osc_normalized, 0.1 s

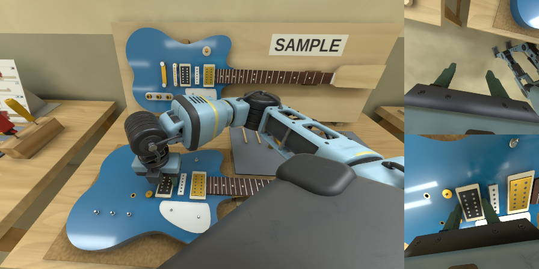R 409 -49 905, 0 0 -100, -57 -82 0, 46. L 354 400 1031, 0 0 -100, -59 -81 0, 70. Base. Head -32 45. Camera 186 -43 1304, 60 -37 -71, -53 -85 0

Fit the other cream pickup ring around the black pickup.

[0.002, 0.000, 0.002, 0.000, 0.000, 0.000, -0.01, 0.000, 0.000, 0.000, 0.000, 0.000, 0.000, -0.26, 0.000, 0.000, 0.000, 0.000, 0.000]
